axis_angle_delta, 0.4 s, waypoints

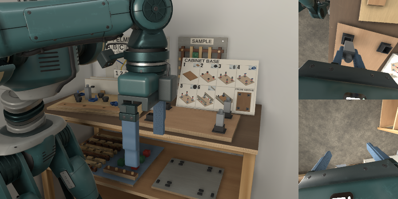R 502 -265 273, 0 0 -100, 0 100 0, 110. L 245 454 129, -1 0 -100, 7 100 0, 29. Base. Camera 647 -629 462, -35 89 -29, 93 36 0

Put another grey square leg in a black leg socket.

right position: 0.0 0.0 0.0
left position: 0.9 -0.6 -0.5; rotation: -0.60 -0.77 -0.24 0.4; gripper: 2.0
base: 0.0 0.0 0.0
